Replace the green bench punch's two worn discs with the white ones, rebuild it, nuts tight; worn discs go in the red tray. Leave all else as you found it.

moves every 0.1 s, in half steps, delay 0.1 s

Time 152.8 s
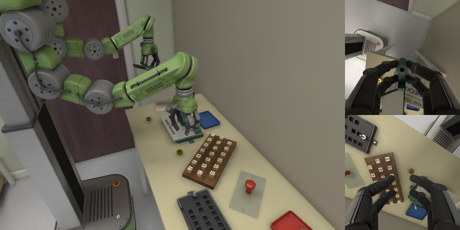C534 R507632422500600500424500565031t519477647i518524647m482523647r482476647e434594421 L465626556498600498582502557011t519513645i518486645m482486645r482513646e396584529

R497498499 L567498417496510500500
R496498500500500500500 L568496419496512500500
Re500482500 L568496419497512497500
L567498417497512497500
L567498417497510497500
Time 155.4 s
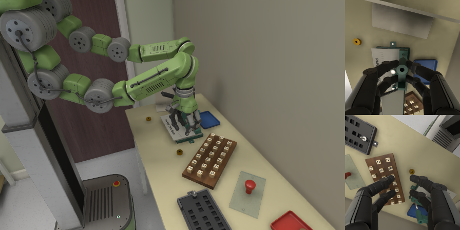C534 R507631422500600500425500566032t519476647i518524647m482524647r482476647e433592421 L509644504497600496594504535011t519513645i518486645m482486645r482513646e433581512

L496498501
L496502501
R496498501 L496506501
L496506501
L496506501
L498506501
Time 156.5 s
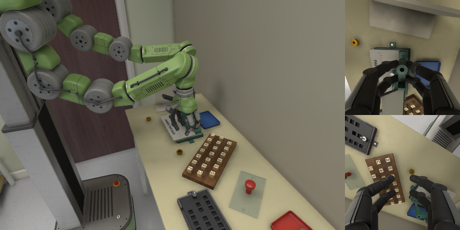C534 R507631422500600500425500566032t519476647i518524647m482524647r482476647e433592421 L509648505494600495594507534011t519513645i518486645m482486645r482513646e435581512

L496506501
L496506501499500496500
L496506500
L494506500500500496500
L494502500500500496500
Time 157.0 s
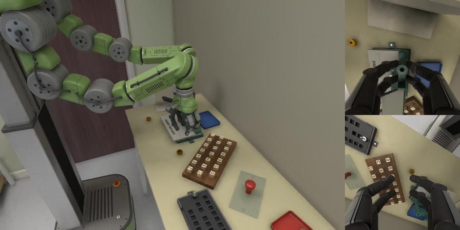C534 R507631422500600500425500566032t519476647i518524647m482524647r482476647e433592421 L509651504496600496594505534011t519513645i518486645m482486645r482513646e434582512

hold
hold
L496496501
hold
L497498503
hold
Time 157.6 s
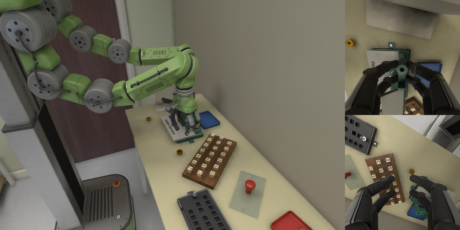C534 R507631422500600500425500566032t519476647i518524647m482524647r482476647e433592421 L509652504497600497594504534011t519513645i518486645m482486645r482513646e433583512

hold
L496504501
L496512501
L496516501
L496516501
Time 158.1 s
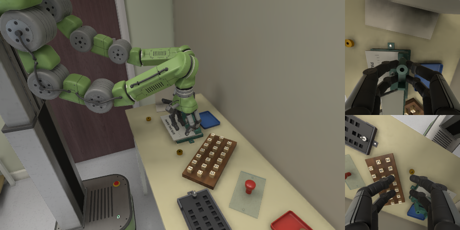C534 R507631422500600500425500566032t519476647i518524647m482524647r482476647e433592421 L509654505497600496594504534011t519513645i518486645m482486645r482513646e433584512

L496516501
L496514501
L496512501
L496510501
Li501543472
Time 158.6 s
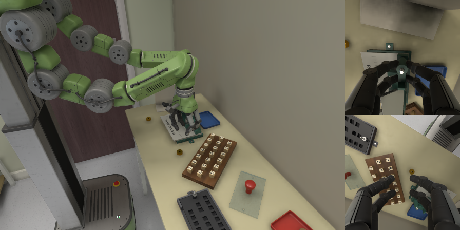C534 R507631422500600500425500566032t519476647i518524647m482524647r482476647e433592421 L509659505497600496594504534011t519513645i518486645m482486645r482513646e434584512

hold
hold
L496498501500500500500t500484493i500524489m500527486r500473486
Lt500501500i500501500m500501500r500499500
Li500499500m500499500r500501500
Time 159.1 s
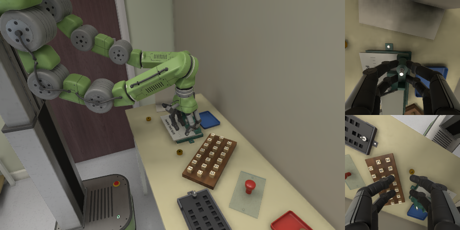C534 R507631422500600500425500566032t519476647i518524647m482524647r482476647e433592421 L509659505497600497594504535012t519513645i518485646m482486645r482513646e434584512

Lt500501500i500499500m500499500r500501500
L496498501t500501499i500499499m500499499r500501499
L496494501t500502499i500499499m500499499r500502499
L496488501t500509500i500493500m500492500r500510500
L496480501t500509501i500492501m500492501
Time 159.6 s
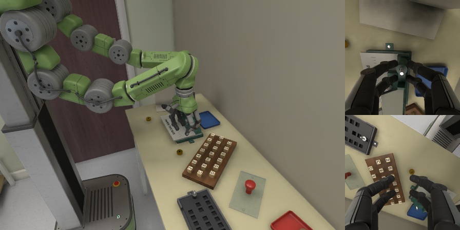C534 R507632422500600500425500566032t519476647i518524647m482524647r482476647e433592421 L509658505497600496594504534021t519519645i518481646m482481645r482518646e434584512

L496466501t500506501i500494501m500494501
L498454501
L498456501
L498466501
L496480501
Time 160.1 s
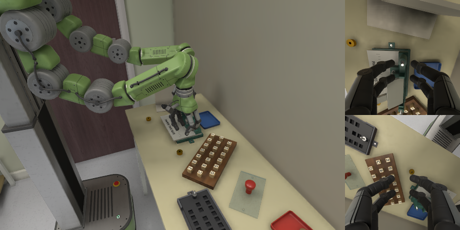C534 R507631422500600500425500566032t519476647i518524647m482524647r482476647e433592421 L509650505497600496594504535033t519525646i518475646m482476646r482525646e433583512

hold
hold
hold
R496508506 L498476501t500499500i500503500m500502500r500498500
R494518513e497504503 L496454500500498500500t500494498i500511497m500510497r500490497e504492500
R494528519 L487444499500486500500t500499500i500503499m500503499r500497499
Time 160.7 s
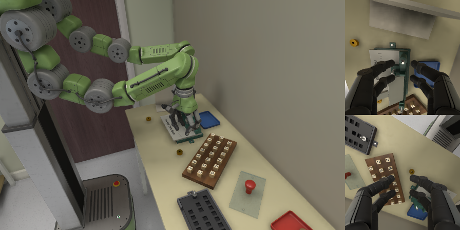C534 R507632422500600500425500566032t519476647i518524647m482524647r482476647e433593421 L509647505497600496594504534033t519524646i518476647m482476646r482525646e433582512

R494538524 L470450499500472500500t500501501i500497501m500498501r500501501
R493546528 L442476498502454499500
R490554531 L417502495502440499500i500496501
R491558533 L397526492503428501500
R491556533 L390538490503422501500m500499500e401554499
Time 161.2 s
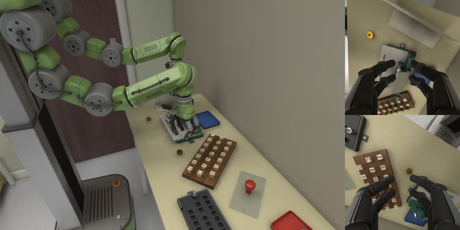C534 R506645430500600500425500566032t519476647i518524647m482524647r482476647e430600424 L495638503500600497574502567031t519524647i518476647m482477647r482523647e417593512

R492552531 L390548490503420501500e398550502
R494546524 L394550491503420501500
R496536517 L405558491503424503500
R497524514 L423562493501432504500
R496518508 L452558497501450504500
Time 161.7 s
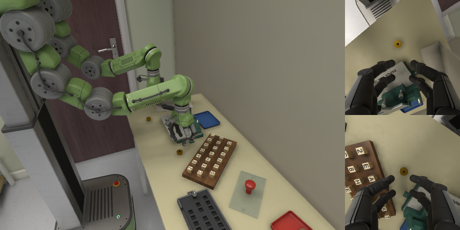C534 R505658436500600500425500566032t519476647i518524647m482524647r482476647e429604425 L469652501501600500512500599032t519524647i518476647m482476647r482523647e392606512

R498512505 L476546498501468502500
R499508503 L491530499500484500500
R498506501 L496518501
L498508501
hold
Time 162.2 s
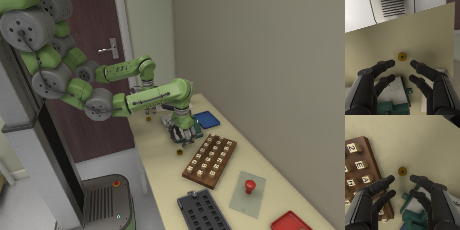C534 R505661437500600500425500566032t519476647i518524647m482524647r482476647e428604426 L464661500500600500491500600032t519524647i518476647m482476647r482523647e389609513

hold
L498498501
hold
R498500501
hold
hold
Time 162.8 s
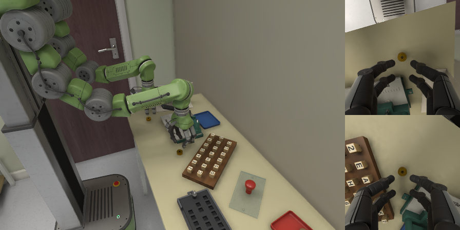C534 R505661437500600500425500566032t519476647i518524647m482524647r482476647e428604426 L464661500500600500492500600032t519524647i518476647m482476647r482523647e389609513

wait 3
R497522499 L498522501
R496544500 L499542498
R496550501 L499550498
R498542501 L500544500
R498532501 L496532501
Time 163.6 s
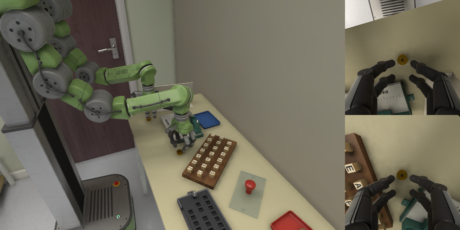C534 R504670437500600500425500566032t519476647i518524647m482524647r482476647e428606426 L465670500500600500492500600032t519524647i518476647m482476647r482523647e388611513

R498520501 L496520501
hold
L498502501
hold
hold
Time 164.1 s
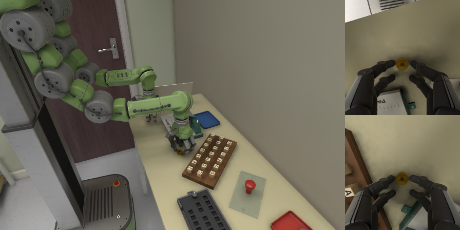C534 R504673437500600500425500566032t519476647i518524647m482524647r482476647e428607426 L464674500500600500492500600032t519524647i518476647m482476647r482523647e388611513

hold
hold
L500498500
hold
L499498498
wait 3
Rt500506500i500494500m500494500r500505500 Lt500494500i500506500m500506500r500495500
Ri500490500m500490500r500510500 Lt500490500i500510500m500510500
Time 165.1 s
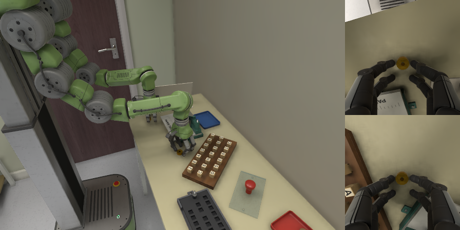C534 R504673437500600500425500566031t519476647i518524647m482524647r482476647e428607425 L465673500500600500492500600032t519524647i518476647m482476647r482523647e388611513

Rt500506500i500495500m500495500r500505500 Lt500495500i500505500m500505500r500495500
Rt500501500i500499500m500495500r500505500 Lt499500500i500500499m500505500r500495500
Rt500504498i500495498m500497499r500503499 Li500500499m500503500r500495500
Rt500508497i500487496m500491497r500509497 Lt500495498i500507498m500504498r500497498
Rt500512495i500482493m500486494r500514494 Lt500490497i500514496m500509496r500492496
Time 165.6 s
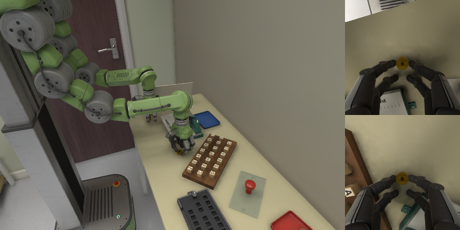C534 R504673437500600500425500566022t519481647i518519647m482515646r482485646e428607426 L465673500500600500492500600025t518520647i518479647m482485647r482516647e388611513

Rt500513495i500481492m500487494r500513494 Lt500486495i500519494m500514494r500487494
Ri500481493m500491496r500509496 Lt500486495i500519493m500512495r500488495
Rr500506498
Lr500495498
hold
